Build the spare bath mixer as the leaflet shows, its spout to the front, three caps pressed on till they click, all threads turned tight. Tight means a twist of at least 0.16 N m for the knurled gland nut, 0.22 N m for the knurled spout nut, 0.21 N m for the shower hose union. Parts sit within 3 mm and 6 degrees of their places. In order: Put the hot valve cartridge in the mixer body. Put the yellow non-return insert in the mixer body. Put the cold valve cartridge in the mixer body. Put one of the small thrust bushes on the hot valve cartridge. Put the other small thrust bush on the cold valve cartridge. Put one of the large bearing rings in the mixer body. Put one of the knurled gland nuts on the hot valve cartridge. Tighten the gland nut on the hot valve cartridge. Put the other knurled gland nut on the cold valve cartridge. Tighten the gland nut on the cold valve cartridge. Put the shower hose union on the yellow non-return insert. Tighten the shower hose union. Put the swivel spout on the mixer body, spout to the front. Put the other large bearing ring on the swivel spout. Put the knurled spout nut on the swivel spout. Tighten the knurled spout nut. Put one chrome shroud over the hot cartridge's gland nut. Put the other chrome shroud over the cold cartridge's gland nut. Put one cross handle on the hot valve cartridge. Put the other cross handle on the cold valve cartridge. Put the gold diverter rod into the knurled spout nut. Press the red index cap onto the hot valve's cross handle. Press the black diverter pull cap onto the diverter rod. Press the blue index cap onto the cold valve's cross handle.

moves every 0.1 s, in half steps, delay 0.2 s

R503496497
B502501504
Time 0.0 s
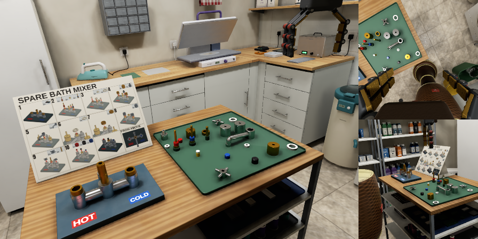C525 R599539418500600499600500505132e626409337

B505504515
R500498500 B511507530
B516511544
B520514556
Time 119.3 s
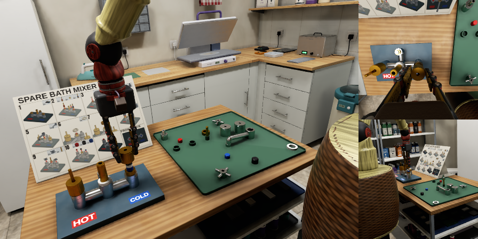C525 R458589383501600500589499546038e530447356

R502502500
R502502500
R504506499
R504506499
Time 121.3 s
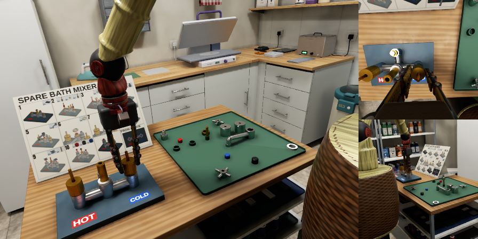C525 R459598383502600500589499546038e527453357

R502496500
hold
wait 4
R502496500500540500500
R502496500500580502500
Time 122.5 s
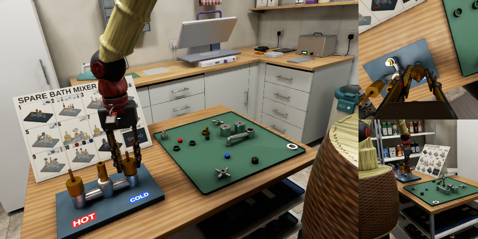C525 R459599383501600500600499493038e527453357

R500496500502600500500
R500496500500600500500
R500496502500602502500
R500496502500602502500
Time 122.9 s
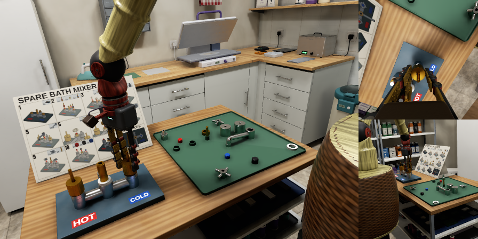C525 R459599383501600500570499428038e527453357

R500496502500600502500
R502496501502594500510
R502496501502564500509
R502496501500530502500
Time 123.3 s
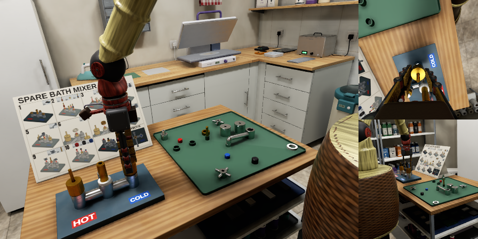C525 R459599383501600499504499400038e527453357

R502496501500510502500
hold
hold
hold
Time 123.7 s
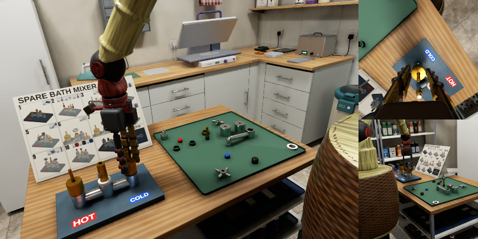C525 R458599383501600499482500402048e527453357

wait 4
R504496499
hold
hold
R504496499500456500500
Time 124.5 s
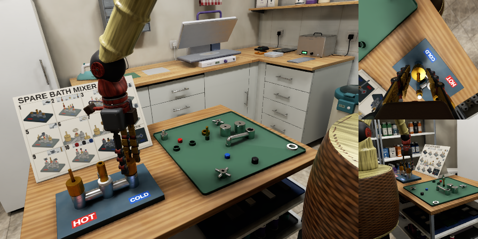C525 R459599383501600500483500402047e527453357

R504496499500412500500
R504496499500394500500
R504496499500392500500
R504496499500392500500
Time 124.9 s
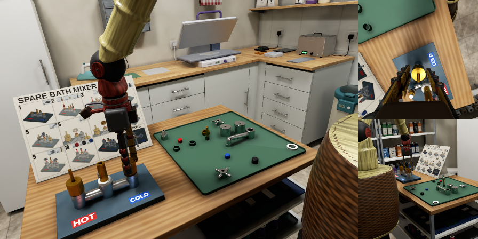C525 R459599383501600500531499405047e527453357

R504496499498392500500
R504496499498392500500
R504496499500392500500
R504496499500392500500
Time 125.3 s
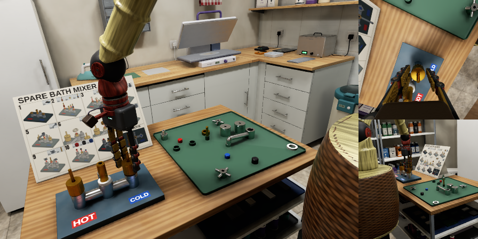C525 R459599383501600500589499455047e527453357

R502496500500392500500
R502496500498392500500
R502496500498392500500
R504496501500392500500
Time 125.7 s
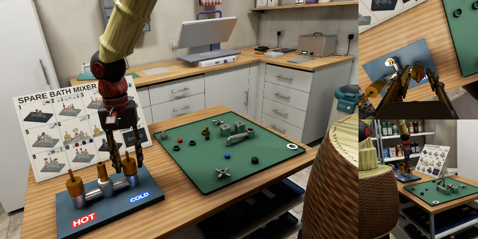C525 R459599383501600500595499531047e527453357

R504496499500392500500
R504496499500392500500
R502496500500392500500
R502496500500392500500
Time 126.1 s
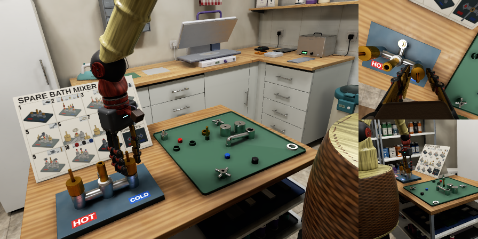C525 R459599383501600500545500589047e527453357

R502496500498392500500
R504496499498392500500
R504496499500392500500
R504496499500392502500
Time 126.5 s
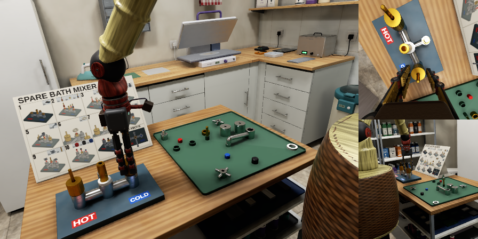C525 R459599383501600499469501595047e527453357

R502496500500392502500
R502496500500392500500
R504496499500392500500
R504496499500392500500
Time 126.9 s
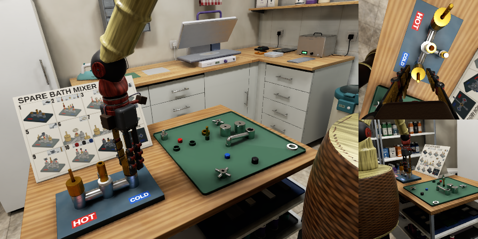C525 R459599383501600500411501545047e527453357

R504496499500392500500
R504496499500392500500
R502496500498392500500
R502496500498392500500
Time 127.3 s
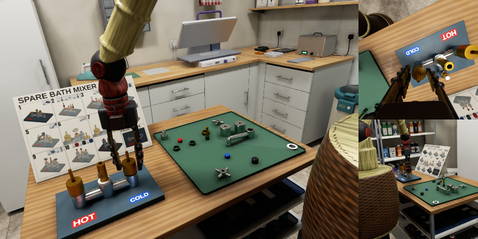C525 R459599383501600500405501469047e527453357

R502496500500398500484
R504496499500432500500
R504496499500468500500
hold
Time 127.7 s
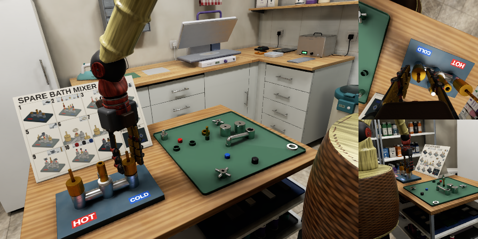C525 R459599383501600500445501416047e527453357

hold
R504496501
hold
R504496501500500500492
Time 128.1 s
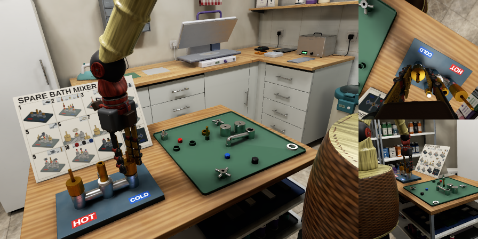C525 R459599383501600500449500414038e527453357

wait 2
R504496501500544500500
R504496501500588500500
R504496501500610500500
R504496501502610500500
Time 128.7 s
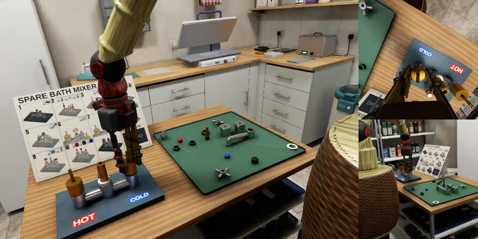C525 R459599383501600500433500426038e527453357

R504496501502610500500
R504496501502610500500
R504496501502610500500
R506496501502610500500
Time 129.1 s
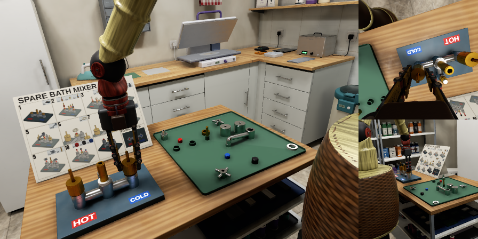C525 R459599383501600500400501495038e527453357

R506496501500610500500
R506496501500610500500
R506496501500612500500
R506496501500612500500
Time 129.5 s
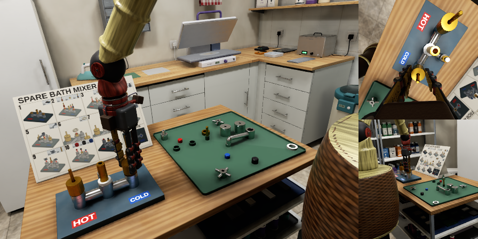C525 R458599383501600500425501567038e527453357

R506496501502610500500
R506496499502610500500
R506496499500610500500
R506496499500610500500
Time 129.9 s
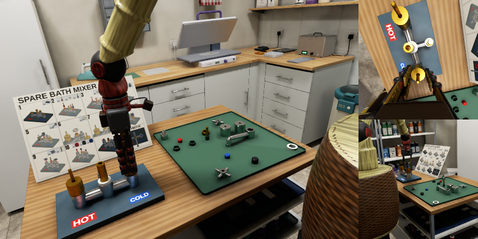C525 R458599383501600500495500600038e527453357

R506496499500610500500
R506496499500610500500
R506496499500610500500
R504496499500610500500
